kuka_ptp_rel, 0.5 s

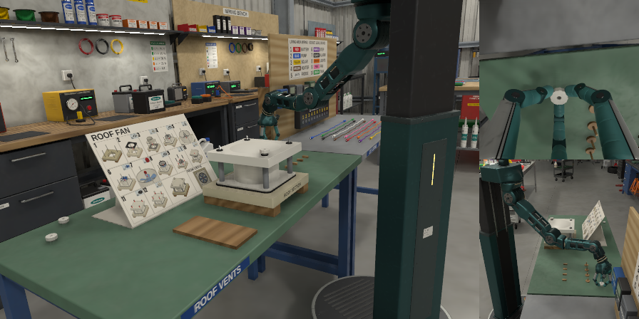R joints -9 43 52 -12 -56 -162, 666 71 840, 0 0 -100, -99 11 0, 22, tips 0 -19 151, 17 10 151, -17 10 151. Torso joints 676. Base. Camera -839 1011 1233, 86 -44 -26, -47 -88 -6

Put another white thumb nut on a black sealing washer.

PTP_REL {A1 -9.03, A2 -10.03, A3 28.71, A4 -0.83, A5 -18.83, A6 0.07}
GRIP(7.6)
